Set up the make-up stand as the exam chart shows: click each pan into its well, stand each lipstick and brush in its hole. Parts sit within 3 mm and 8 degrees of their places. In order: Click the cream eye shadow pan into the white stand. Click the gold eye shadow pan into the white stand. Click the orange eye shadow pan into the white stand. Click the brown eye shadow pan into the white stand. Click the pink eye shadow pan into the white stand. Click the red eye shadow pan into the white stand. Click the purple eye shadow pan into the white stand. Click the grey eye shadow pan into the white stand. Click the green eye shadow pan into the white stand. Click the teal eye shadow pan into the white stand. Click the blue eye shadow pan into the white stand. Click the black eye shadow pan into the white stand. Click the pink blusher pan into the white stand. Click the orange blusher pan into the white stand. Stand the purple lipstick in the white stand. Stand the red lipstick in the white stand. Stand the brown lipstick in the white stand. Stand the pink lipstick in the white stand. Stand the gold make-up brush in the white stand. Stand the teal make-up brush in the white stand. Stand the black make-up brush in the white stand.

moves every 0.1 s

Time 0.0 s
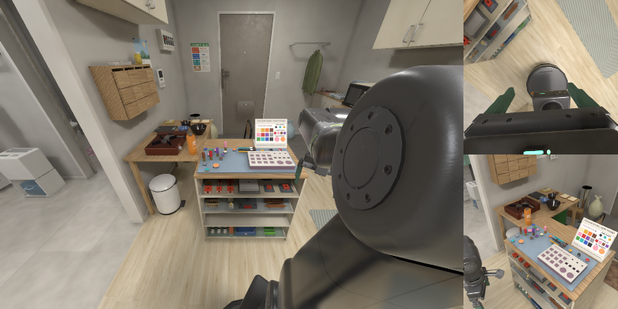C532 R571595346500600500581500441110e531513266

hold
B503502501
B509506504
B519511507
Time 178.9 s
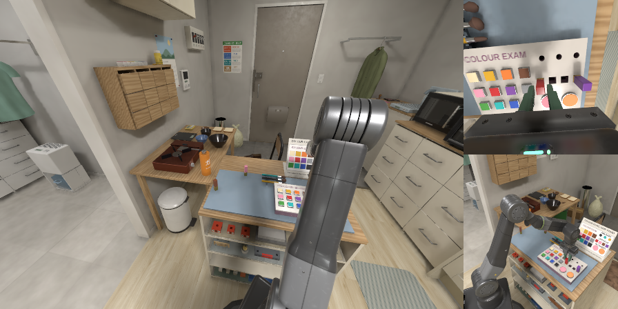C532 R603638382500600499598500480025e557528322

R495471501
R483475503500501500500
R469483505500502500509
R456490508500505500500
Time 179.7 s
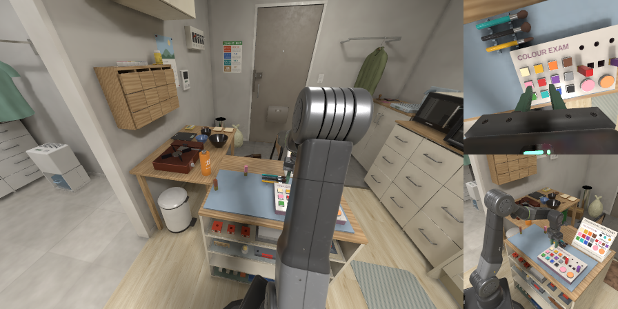C532 R574628389501600499594499466034e542523316

R445501510500510501500
R445502510500510500500
R445503511500510500500
R445502511501510501500
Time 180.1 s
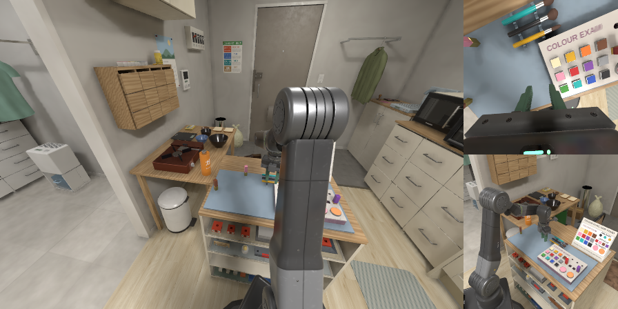C532 R547629395501600499587499451034e533523317

R445502511501509501500
R445502510500509501500
R445502510500510501500
R446502511500510500500
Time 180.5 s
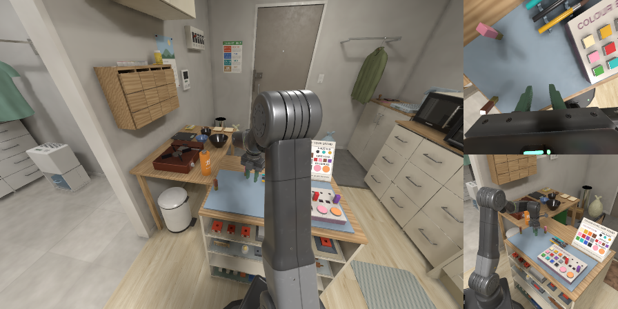C532 R523630400500600499579499439034e525524320

R446502511501509500500
R446502510501509501500
R446502510500510501500
R446503511500510501500
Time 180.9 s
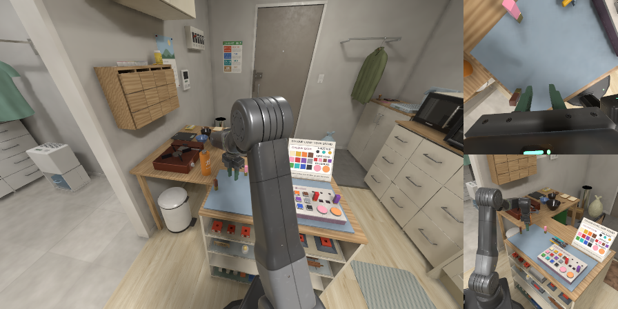C532 R500632405501600499569499428034e515528324

R447504511500509501500
R452503509501507500500
R461504507501505500500
R475506504
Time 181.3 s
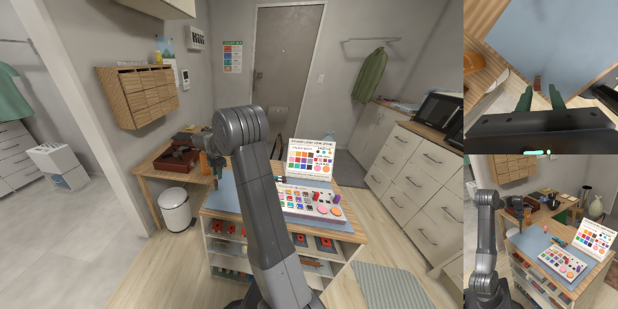C532 R481634409501600500562499422034e505534329

R489508502
R497504501500500501500
hold
hold
hold
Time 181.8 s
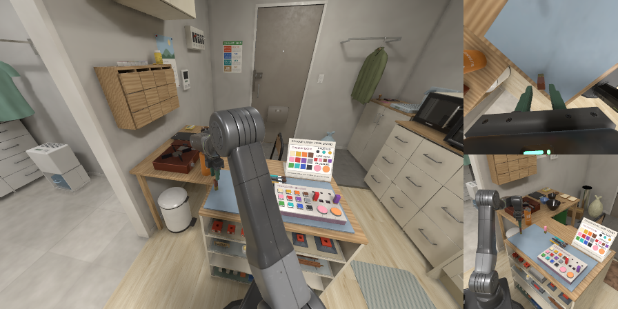C532 R479636410500600500562500422034e503535330

R500500499
hold
R501500498
hold
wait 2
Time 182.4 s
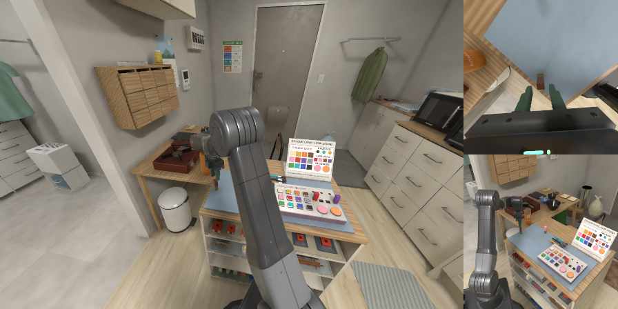C532 R479636409500600500562500422034e503535330

R500506500
R500513499
R501516499
R501514499
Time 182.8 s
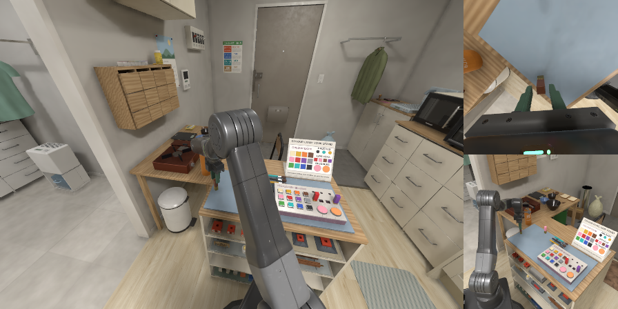C532 R479641409500600500562500422034e502536332

R501510499
R500506499
hold
hold
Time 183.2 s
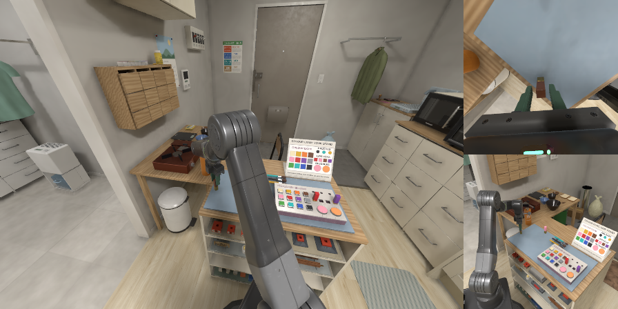C532 R479644409500600500562500422034e502537333

R501499499500500500466
hold
hold
R500500499
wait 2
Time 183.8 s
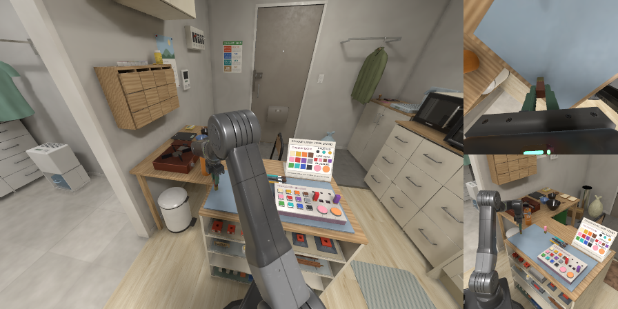C532 R479644409500600500562500422017e502538333

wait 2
R502494499
R506488498
R519484496501502500500
R533484493500503500500
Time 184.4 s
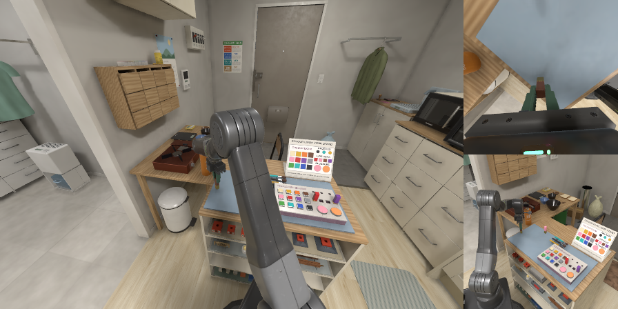C532 R483640408500600500561500421017e504535331

R546485490500506500500
R552486489500509500500
R555487488500510500500
R555488488500510500500
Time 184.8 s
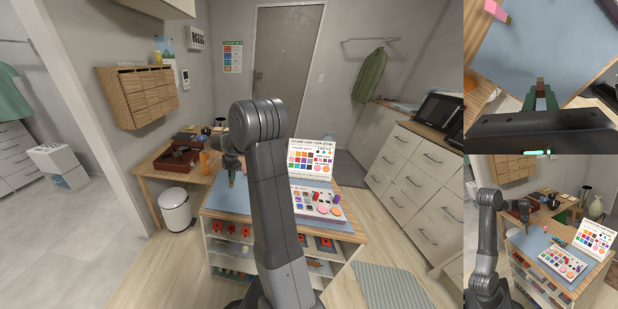C532 R504634404500600500552500415017e515528325

R555488488500510499500
R555488487500510499500
R555489487500510499500
R555489488500510500500
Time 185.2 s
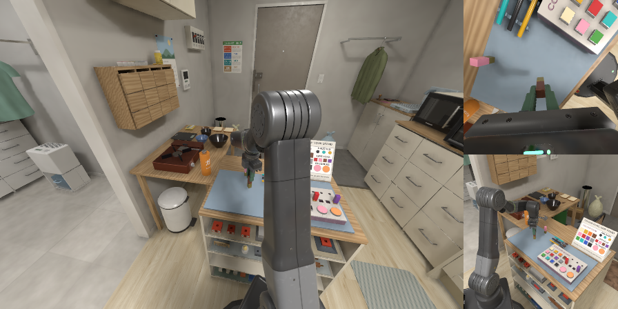C532 R527630399500600500539500408017e525524319

R555489488500510500500
R555489487499510499500
R555488488500510499500
R555488488500510500500
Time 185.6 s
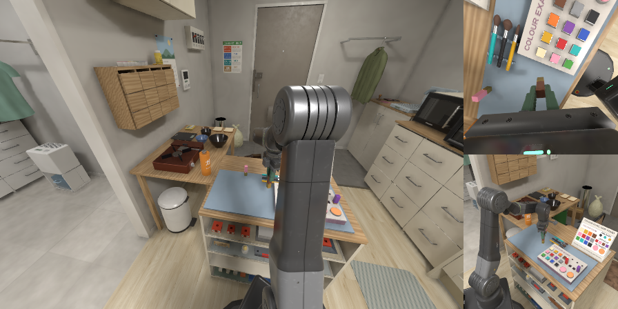C532 R551625394500600500524500403017e534522314

R555489488500510500500
R555489488500510499500
R555489488500510499500
R554489488500510499500
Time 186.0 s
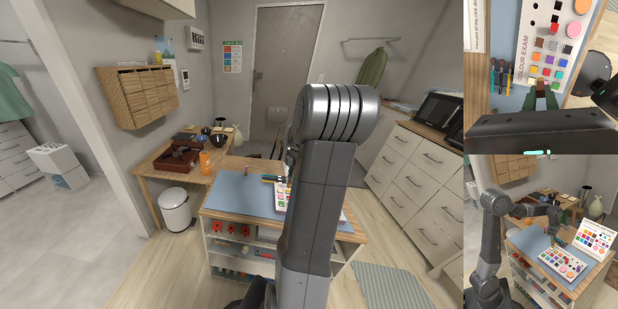C532 R571621389500600500511500401017e542521312

R554489488500510499500
R555490487500510499500
R555494488500510500500
R554500488500510500500
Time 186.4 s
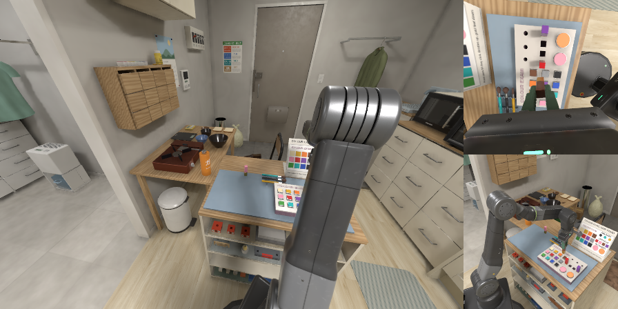C532 R598617384500600500494500400017e550522313

R551510489500510499500
R545519489500509499500
R531529493500507500500
R518533495500504500500
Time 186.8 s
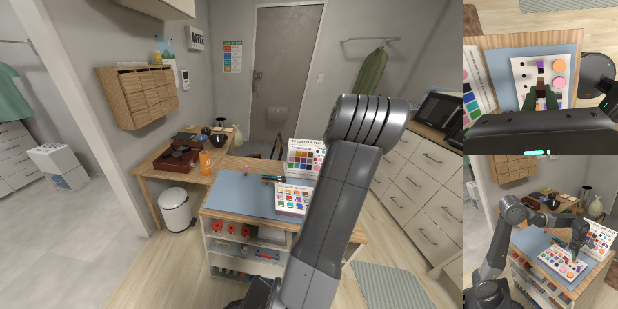C532 R616625380499600500481500402017e560527318

R507527498500502499500
R502516499
R499507499
hold
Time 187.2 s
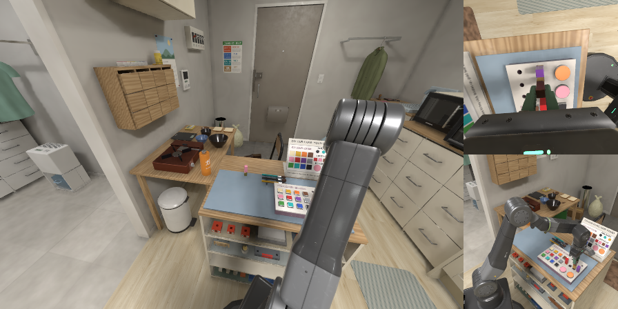C532 R619633379500600500480500402017e563529320

hold
hold
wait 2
R500498500
hold
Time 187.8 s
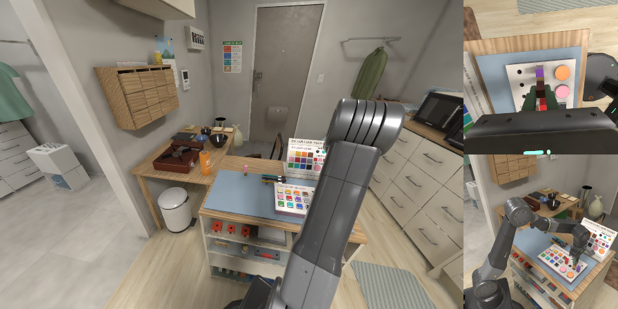C532 R619633379500600500480500402017e563529320

hold
hold
R499502499
R499505499
R499507499
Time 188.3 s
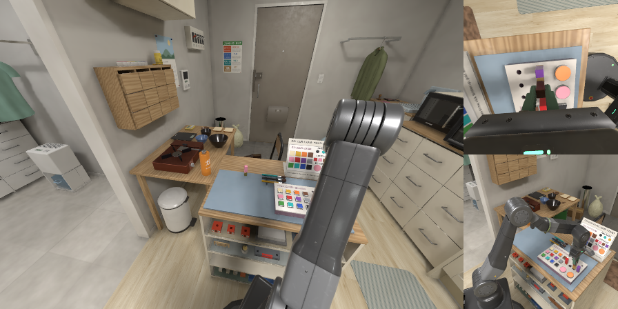C532 R618635379500600500480500402017e563529321

R499506499
R499506499
R499505499
R500503499
